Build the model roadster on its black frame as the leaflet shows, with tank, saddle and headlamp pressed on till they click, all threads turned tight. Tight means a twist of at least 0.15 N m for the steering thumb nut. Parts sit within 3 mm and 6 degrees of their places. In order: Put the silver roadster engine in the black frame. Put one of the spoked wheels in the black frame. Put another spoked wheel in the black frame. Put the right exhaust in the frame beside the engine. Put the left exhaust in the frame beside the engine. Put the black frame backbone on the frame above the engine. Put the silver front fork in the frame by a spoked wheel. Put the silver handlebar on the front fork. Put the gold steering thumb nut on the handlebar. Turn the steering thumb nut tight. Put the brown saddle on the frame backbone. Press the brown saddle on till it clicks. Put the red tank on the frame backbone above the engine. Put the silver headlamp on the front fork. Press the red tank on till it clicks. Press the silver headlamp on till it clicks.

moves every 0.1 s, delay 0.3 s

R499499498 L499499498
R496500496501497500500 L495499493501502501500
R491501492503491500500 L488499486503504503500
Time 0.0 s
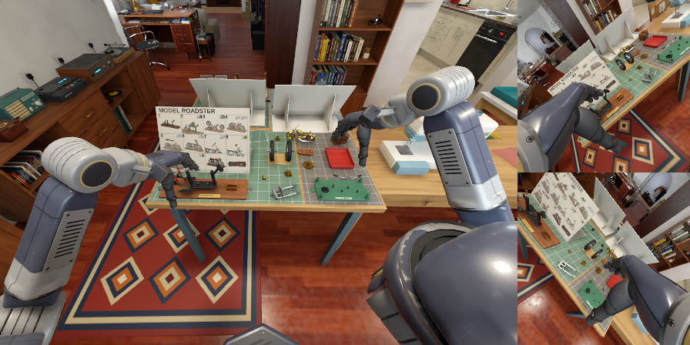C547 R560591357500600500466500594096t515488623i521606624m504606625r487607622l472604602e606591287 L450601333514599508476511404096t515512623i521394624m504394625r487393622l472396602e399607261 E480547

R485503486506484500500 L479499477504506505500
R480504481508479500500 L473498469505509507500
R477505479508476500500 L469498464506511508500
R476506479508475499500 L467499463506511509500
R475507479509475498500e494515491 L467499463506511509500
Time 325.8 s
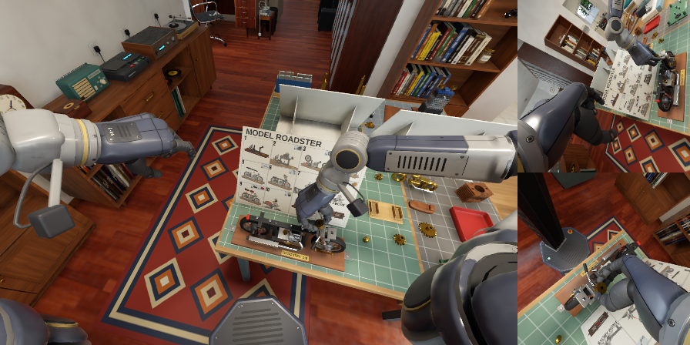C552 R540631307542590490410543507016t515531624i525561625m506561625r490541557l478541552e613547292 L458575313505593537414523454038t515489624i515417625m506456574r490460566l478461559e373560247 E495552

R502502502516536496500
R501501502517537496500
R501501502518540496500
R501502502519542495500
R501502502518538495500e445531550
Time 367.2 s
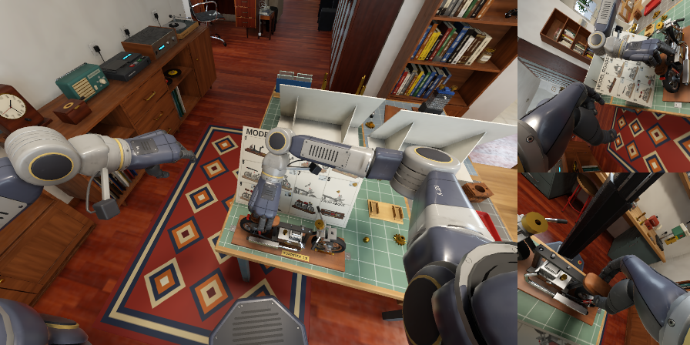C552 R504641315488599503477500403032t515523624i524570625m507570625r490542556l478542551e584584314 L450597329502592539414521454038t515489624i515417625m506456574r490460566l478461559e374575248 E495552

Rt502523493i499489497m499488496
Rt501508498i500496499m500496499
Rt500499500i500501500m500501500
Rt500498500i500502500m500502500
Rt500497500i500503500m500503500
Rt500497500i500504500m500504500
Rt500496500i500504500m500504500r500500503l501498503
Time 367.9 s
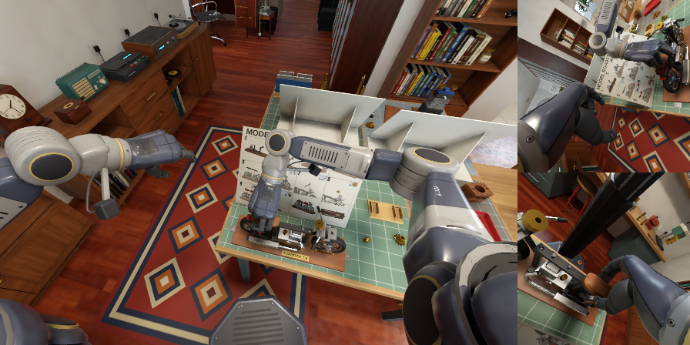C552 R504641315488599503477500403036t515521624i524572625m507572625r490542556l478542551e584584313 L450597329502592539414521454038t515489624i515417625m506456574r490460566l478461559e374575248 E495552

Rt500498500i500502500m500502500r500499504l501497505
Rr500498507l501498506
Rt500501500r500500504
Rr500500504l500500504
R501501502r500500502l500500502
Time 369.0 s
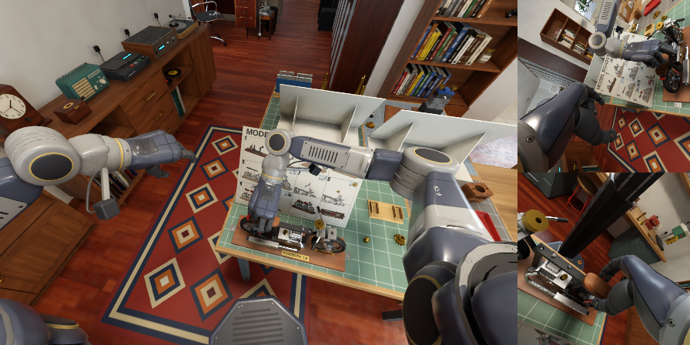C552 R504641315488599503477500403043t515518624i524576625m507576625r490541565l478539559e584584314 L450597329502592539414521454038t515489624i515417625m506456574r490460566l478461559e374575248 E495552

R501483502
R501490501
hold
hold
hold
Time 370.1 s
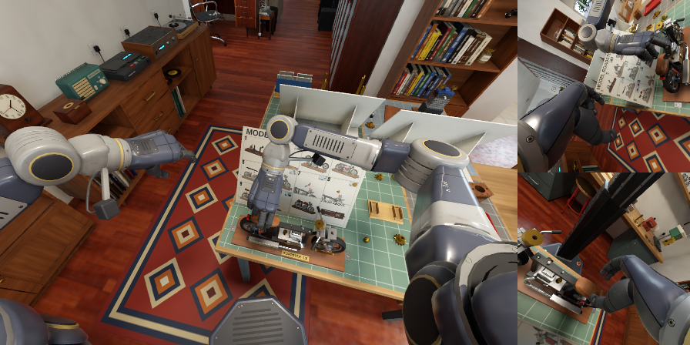C552 R504631315488599503477500403047t544533623i525597624m507592629r490538577l479538563e585579315 L450597329502592539414521454038t515489624i515417625m506456574r490460566l478461559e374575248 E495552

Rt485529478i500509491r498551482l486556490
Rt493510492i498499502m500503497r500513491
Rt498494505i493478519m499484512r500494504l500500499
Rt494479513i490445529m499430519r502456516l503479511
Rt483465513i493421522m501400487r505414496l512440507
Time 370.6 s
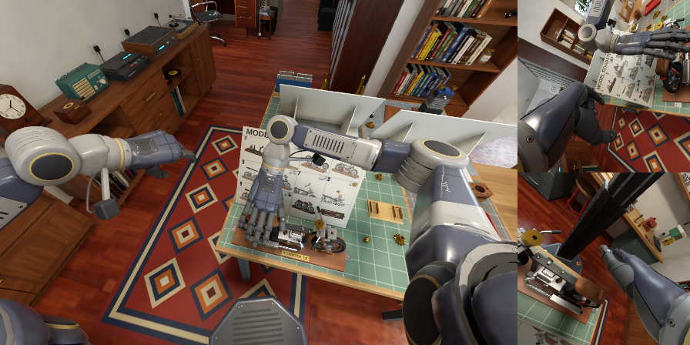C552 R504631315488599503477500403029t559602575i526641600m504651604r483638604l458617591e585579315 L450597329502592539414521454038t515489624i515417625m506456574r490460566l478461559e374575248 E495552

Rt471457502i497430507m503417459r507415460l518428480
Rt472463493m503462456r505450447l514447461
Rt480476494i501485497l510481466
Rt490488497i500496499m500498493l503497485
Rt497497499i500497499m500500495r500500497l501499494
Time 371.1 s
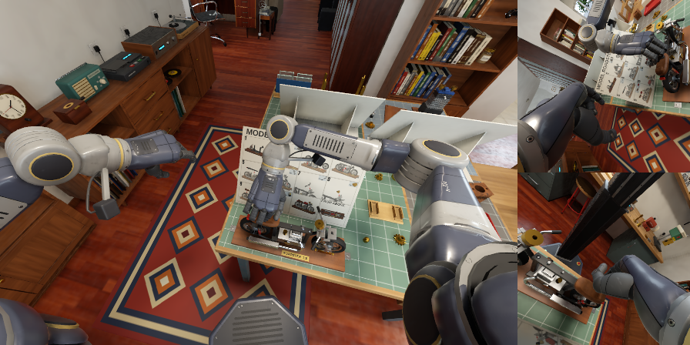C552 R504631315488599503477500403000t532557585i517553626m506544584r490541579l475541578e585579315 L450597329502592539414521454038t515489624i515417625m506456574r490460566l478461559e374575248 E495552

R501503503498500499500t498498499l500500495
R500505504494500498500t499499498
R499507505490500497500t498499498
R499508507489500497500
R499508507490499497500
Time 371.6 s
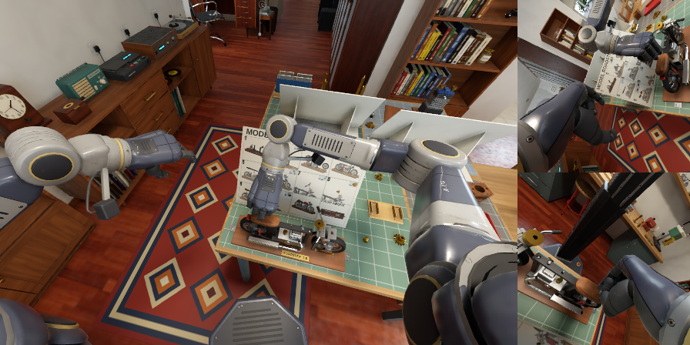C552 R504632316490599499477496403000t522545581i517548625m506544574r490540566l478538560e583580315 L450597329502592539414521454038t515489624i515417625m506456574r490460566l478461559e374575248 E495552

R500507505492500497500
R501507504494500498500
R501508503
R501509501e495499502
R501509501e496498502
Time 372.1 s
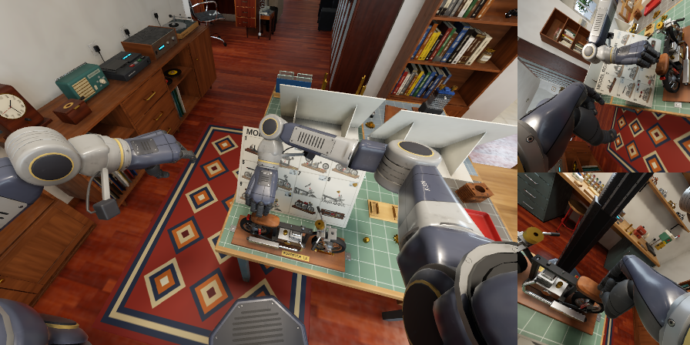C552 R504635317495598482477481405000t521544580i517548625m506544574r490540566l478538560e576583317 L450597329502592539414521454038t515489624i515417625m506456574r490460566l478461559e374575248 E495552

R501509502
R501511502
R501514502
R501518502
R501519503
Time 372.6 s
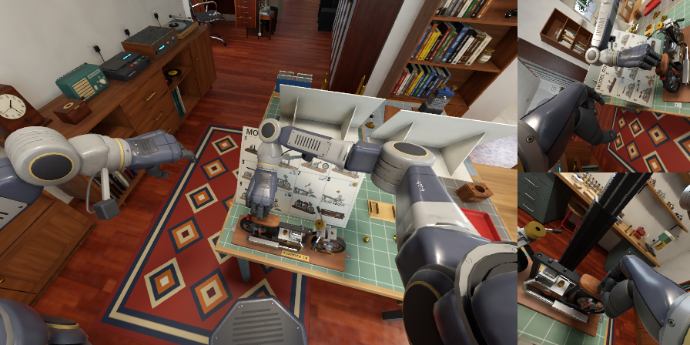C552 R504638317495598481477480405000t521544580i517547624m506544574r490540566l478538560e575584318 L450597329502592539414521454038t515489624i515417625m506456574r490460566l478461559e374575248 E495552

hold
hold
R502499503 L494502498499500501500
R501481502500501500500i499504501e503488503 L484501491499499503500
R502467500500504500500i500501501e508482503 L474500482499499504500
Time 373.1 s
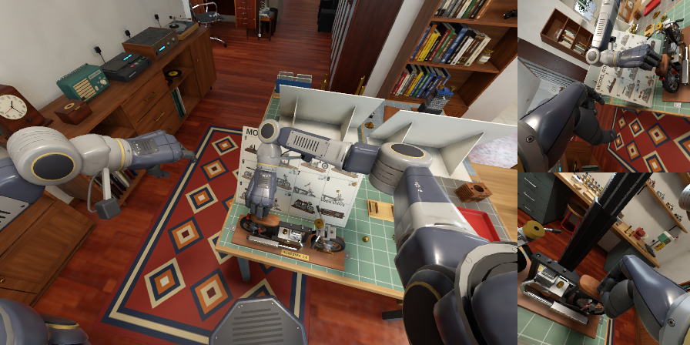C552 R503638318495598480478480405000t521544580i518545623m506544574r490540566l478538560e574585319 L450597329502592539414522454038t515489624i515417625m506456574r490460566l478461559e374575250 E495552

R505464501503509499500e515481500 L468500474498499505500
R509470502505517499500i500499500e524483495 L467500472498499505500
R512476505506523498500 L469500476498499505500
R514482508507527499500 L477502483498499504500
R514485510507529500500e535488481 L484502491498500503500
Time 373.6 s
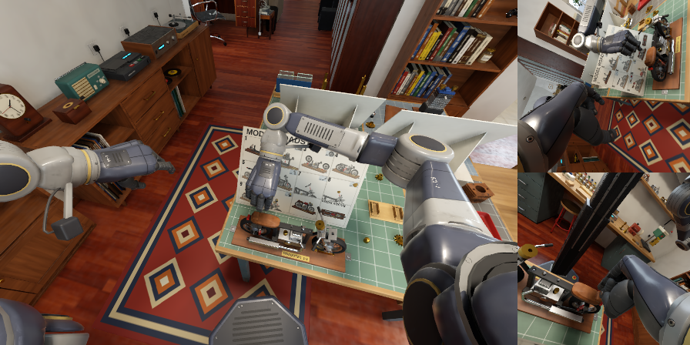C552 R505624317495599484467483407000t521544580i517548625m506544574r490540566l478538560e579579317 L437597319496593538413515452038t515489624i515417625m506456574r490460566l478461559e375575234 E495552

R514486510507529500500 L492502497
R513486508507529501500
R513486507507528503500e531490473
R514486507507528504500e528488472
R514486508507529505500e526488470
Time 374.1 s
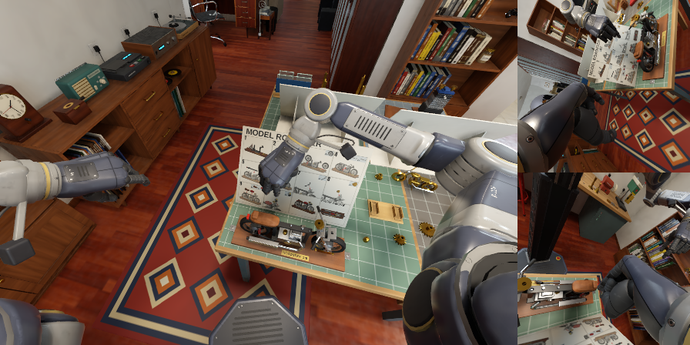C552 R512613322492600504421496439000t521544580i517548625m506544574r490540566l478538560e603572304 L426597311491593536413510452038t515489624i515417625m506456574r490460566l478461559e377577220 E495552

R514486508507529506500
R514486508507528507500
R513486508507527507500
R513487508507527508500e514486471
R513488508506525509500e514485471
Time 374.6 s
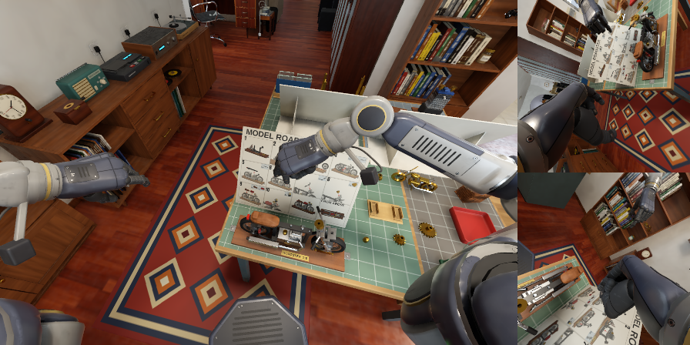C552 R519605326490597522401492489000t521544580i517548625m506544574r490540566l478538560e618569285 L426597311491593536413510452038t515489624i515417625m506456574r490460566l478461559e377577220 E495552

R511491506504519508500
R508494505503513506500
R505497504502507503500
hold
hold
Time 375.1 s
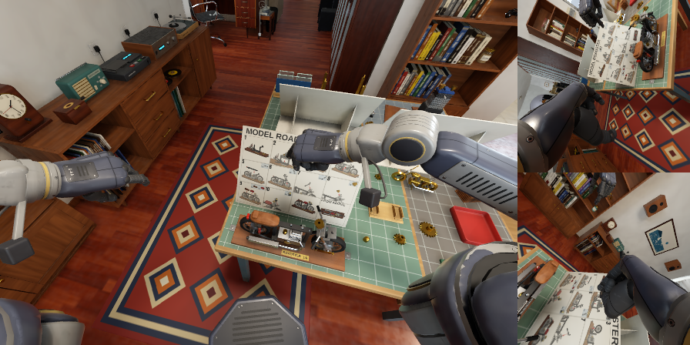C552 R524597330488592536407477527000t521544580i517548625m506544574r490540566l478538560e624566271 L426597312491593536413510452038t515489624i515417625m506456574r490460566l478461559e377577221 E495552

hold
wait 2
R503502502 L503501502
R503503502
hold
hold
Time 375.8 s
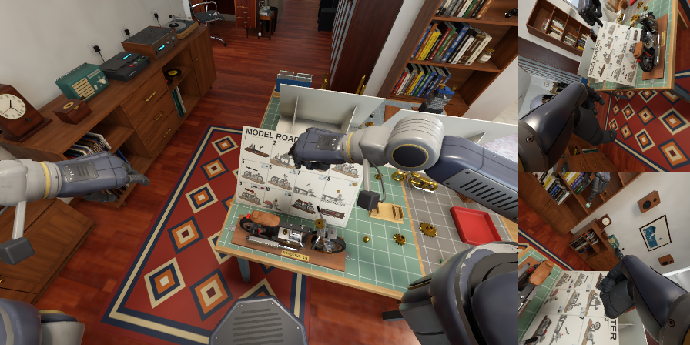C552 R524597330488592537407477529000t521544580i517548625m506544574r490540566l478538560e624566270 L426597312491593536413510452038t515489624i515417625m506456574r490460566l478461559e377577221 E495552

hold
B499503498
B496510492
B491521484
B486532477
B483542471
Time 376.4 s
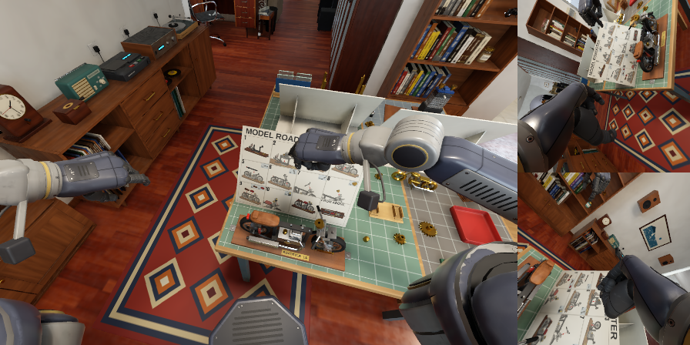C552 R524597330488592537407476529000t521544580i517548625m506544574r490540566l478538560e624566270 L426597311490593536413510452038t515489624i515417625m506456574r490460566l478461559e376577220 E495552

B480549464
B477555459
B476558457
B476559456
B477558457
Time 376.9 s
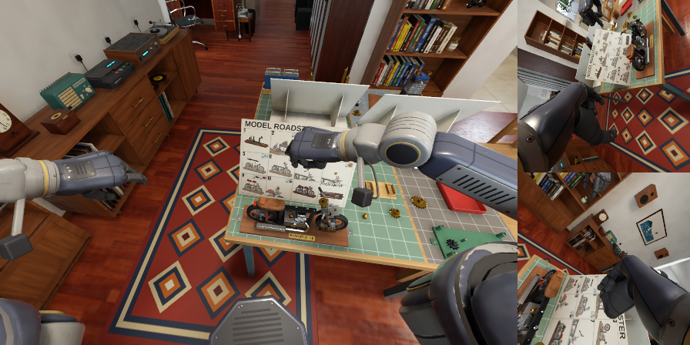C552 R521597332488592537407476529000t521544580i517548625m506544574r490540566l478538560e619565277 L423596314490593536413509451038t515489624i515417625m506456574r490460566l478461559e373577225 E495552

B478554460
R502501502 B480548465
B483540470
B487531477
B491520485
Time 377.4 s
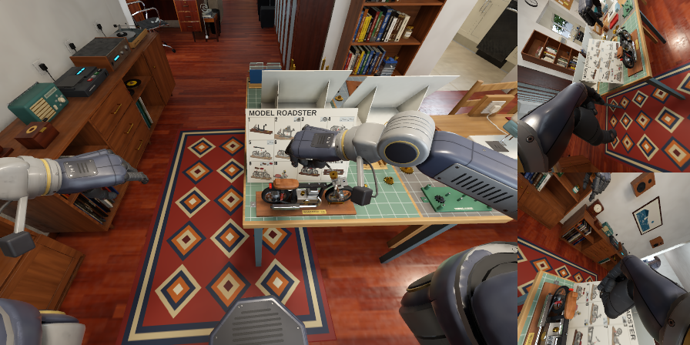C552 R522597333489592537407477529000t521544580i517548625m506544574r490540566l478538560e621565277 L424597315491593536413510452038t515489624i515417625m506456574r490460566l478461559e374577226 E495552

B496509493
B500503496
B501505492
B500511485
B500516478
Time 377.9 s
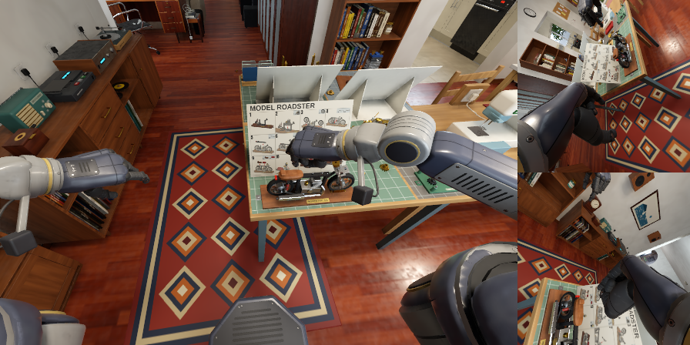C552 R523597333489592537407477529000t521544580i517548625m506544574r490540566l478538560e621565276 L424597315491593536413510452038t515489624i515417625m506456574r490460566l478461559e374577226 E495552

B500521472
B500526466
B501531460
B502535454
B502538448
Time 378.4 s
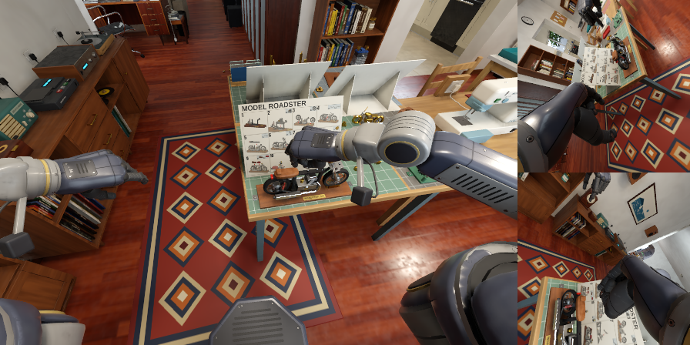C552 R522597332488592537407477529000t521544580i517548625m506544574r490540566l478538560e620565276 L423597314490593536413510452038t515489624i515417625m506456574r490460566l478461559e373577225 E495552

B502542443
B503546439
B503549434
B503552430
B504554427
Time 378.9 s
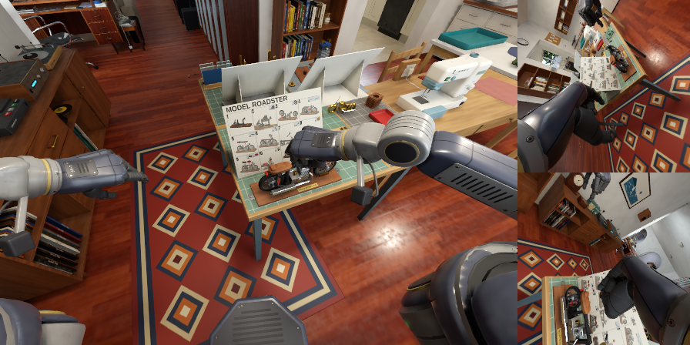C552 R522597332488592537407476529000t521544580i517548625m506544574r490540566l478538560e619565276 L423597314490593535413509452038t515489624i515417625m506456574r490460566l478461559e373577225 E495552

B504556424
B504558421
B504560419
B508562415
B506562417
